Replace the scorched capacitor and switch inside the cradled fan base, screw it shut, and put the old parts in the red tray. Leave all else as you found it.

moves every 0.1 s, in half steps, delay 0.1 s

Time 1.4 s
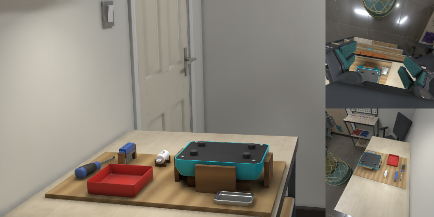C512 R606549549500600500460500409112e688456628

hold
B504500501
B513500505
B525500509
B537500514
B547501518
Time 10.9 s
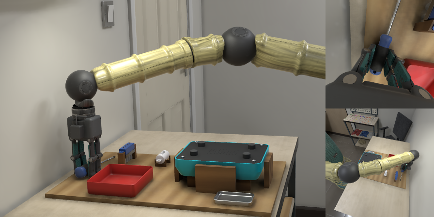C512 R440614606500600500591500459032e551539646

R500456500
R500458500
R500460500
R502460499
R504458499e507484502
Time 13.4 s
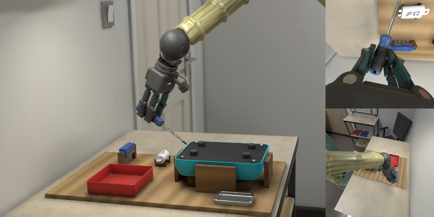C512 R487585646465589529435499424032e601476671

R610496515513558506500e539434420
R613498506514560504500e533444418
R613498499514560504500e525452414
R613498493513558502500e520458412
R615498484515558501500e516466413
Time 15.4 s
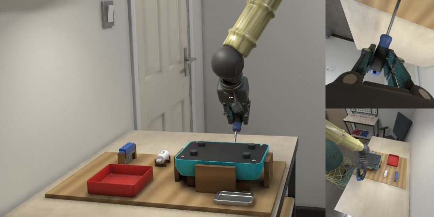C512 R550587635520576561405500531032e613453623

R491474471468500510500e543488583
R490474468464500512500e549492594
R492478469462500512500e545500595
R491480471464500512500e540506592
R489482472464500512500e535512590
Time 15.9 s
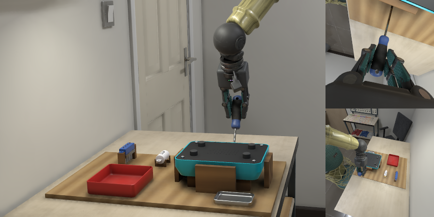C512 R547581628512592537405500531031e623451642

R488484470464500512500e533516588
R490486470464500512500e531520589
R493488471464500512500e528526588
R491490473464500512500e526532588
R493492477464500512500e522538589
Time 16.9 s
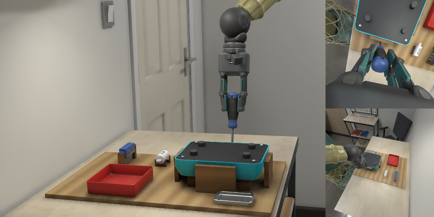C512 R544576618494598481405500531032e637464684

R497452490508500498500e510480474
R498408486519500494500e517460442
R496386482527500491500e517450423
R495394485525500492500e513454424
R497436490515500495500e507472451
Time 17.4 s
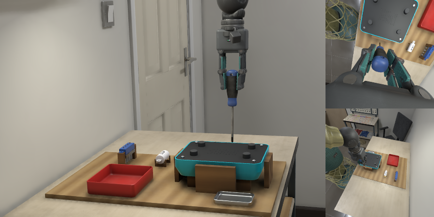C512 R543560615498600492405500531031e640458675

R499476498e500490481
Re496500495
Re497502499
R499500498e497502499
R499500498503500501500e497502497
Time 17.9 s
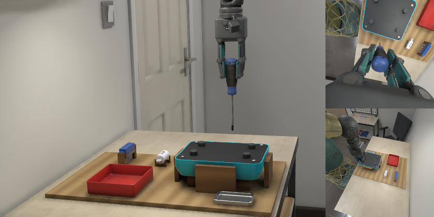C512 R543552614500600498405500531031e642454670

Re497502499
R500498500502500499500
hold
hold
R486500496500506500500
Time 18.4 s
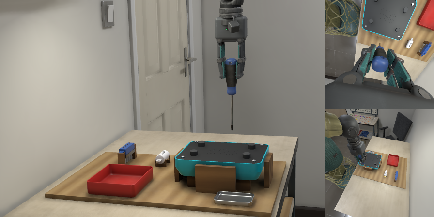C512 R543552614500600500405500531031e641454669

R468498493500514500500
R457498491500516500500
R456498487500514500500e465500476
R456498489500514500500e465502477
R455496491501516502500e466502473
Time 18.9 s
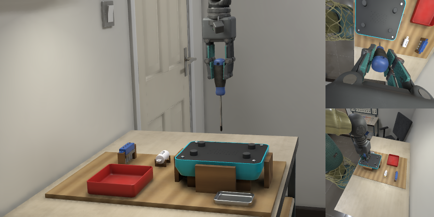C512 R533551612500600500409500542031e635454664

R455496491501516502500
R456498489500516500500
R456498489500514500500
R457498491501514502500
R468498491501516502500
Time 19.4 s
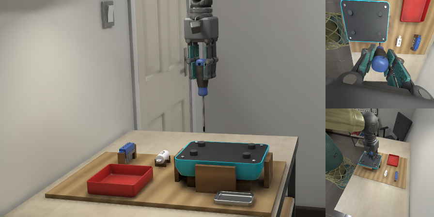C512 R521551610500600500416500555031e625454656

R479496494500514500500e485502486
R491496499500508500500
R498500501
hold
hold
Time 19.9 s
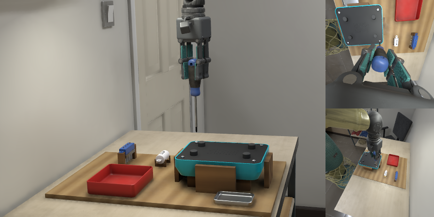C512 R517551609500600500421500562031e622454652

hold
hold
R499516496
R499528490
R499522492
hold
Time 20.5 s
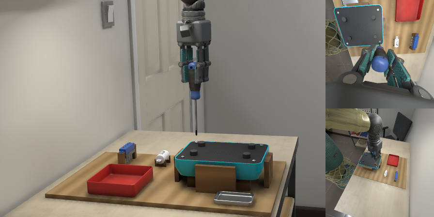C512 R517554608500600500421500562031e620455651

hold
R500500500
hold
hold
hold
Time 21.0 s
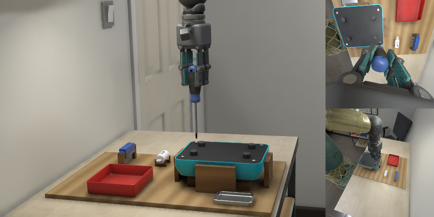C512 R517555607500600500421500562031e620455651

R500500500
hold
hold
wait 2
R499504498
R499508498
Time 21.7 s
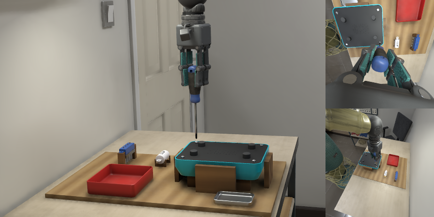C512 R517555607500600500421500562031e620455651

R500510500
R502510499e496504508
R502510499
R500510500
R499500498500500500500
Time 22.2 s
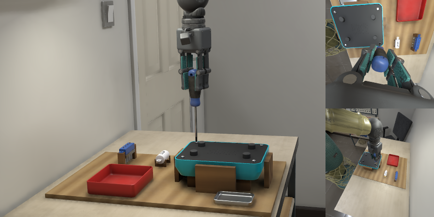C512 R517557607500600501421500562031e619456651

hold
hold
R500500500498500501500
hold
hold
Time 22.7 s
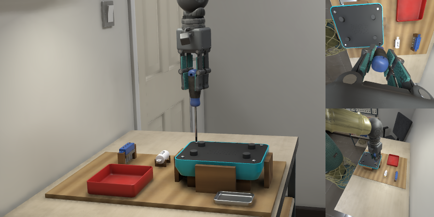C512 R517557607500600501421500562031e619455651

R500504500
R500506500498492501500
R500508500498452501500e489520544
R499508498498410501500e480540574
R498508501497390499500e473552586
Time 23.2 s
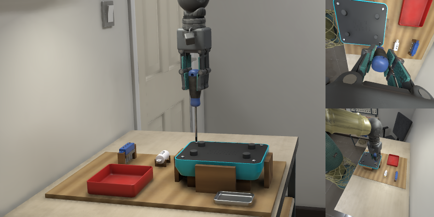C512 R517558607499600501409499541031e618457654

R498506501497386499500e471556585
R497506499500384500500e470556577
R497506497500382500500
R497506497498384501500e472560564
R499506496498386501500
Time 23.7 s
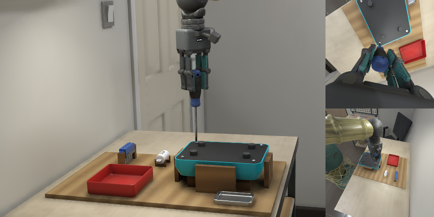C512 R516558607500600501421501439031e611470674

R499506498496384501500e475560559
R501506496496384501500e474562557
R499506498496388501500
R501506497496388499500e478556543
R501506496496390499500e477558539
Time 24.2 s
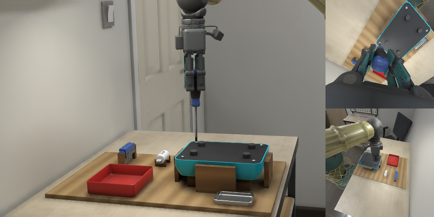C512 R517558607500600501505501400031e605484686

R501506497496390499500e478556536
R501506497496390499500
R501506497497388499500e478554530
R499506498497388499500
R499506498497388499500e480552523
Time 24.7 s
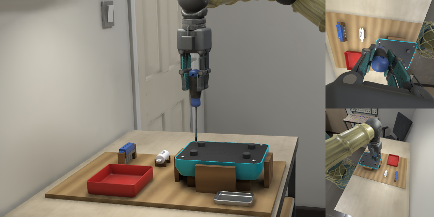C512 R517558607499600501588501452031e599497694

R499506498497390499500
R501506497498390501500e481546519
R499506498498392501500
R499506498498394501500e484544516
R499506498498394501500
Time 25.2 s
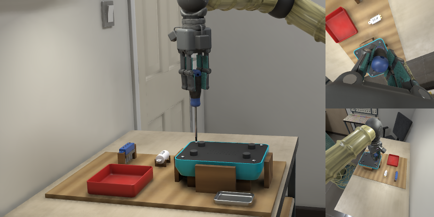C512 R517558607500600501586500551031e594507698

R499506498498394501500e485544513
R499506498496394501500
R497506499496394499500e485542511
R497506497496400501500
R499506496496434501500
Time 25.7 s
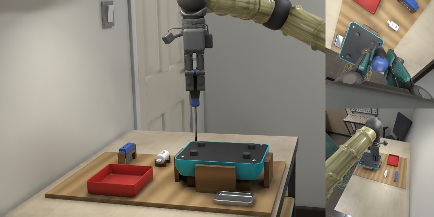C512 R517558608500600501505499600031e590517700

R501506496496474501500
R501506496496494499500
hold
hold
R501496496e499510504
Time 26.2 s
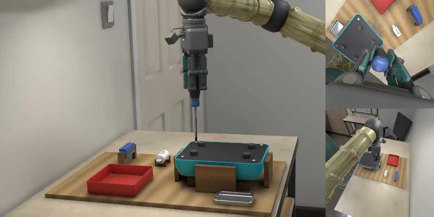C512 R517558608499600501476499597031e589519700

R499484496496504499500e500502500
R499482498497540499500e506486498
R502488499499582498500e511472496
R501496497500604500500e515466495
R499498498500608500500
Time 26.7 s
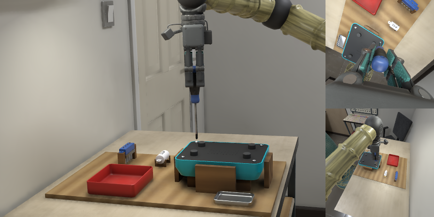C512 R517555607500600500507500600031e590517700

R500498500500606500500e518462492
R500494500500606500500e516466491
R502496499500608500500
R500496500500608500500e517460488
R502496499499608498500
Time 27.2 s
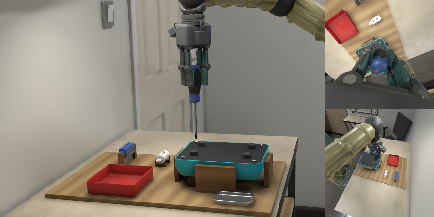C512 R517555607499600500588501547031e595506698

R500498500499606498500e517462486
R500496500500608500500
R500496500500606500500e519460481
R501496497500608500500
R499498498500610500500e519458475
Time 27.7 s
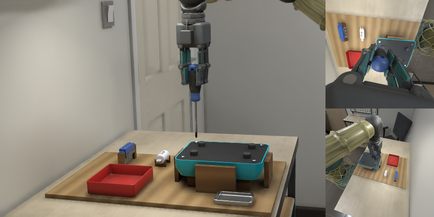C512 R517554607500600499581500441031e600495694

R500496500500610500500
R501496502499612498500e522454472
R500494500499612498500e521452468
R499496498500612500500e524450463
R500496500500614500500e526448458
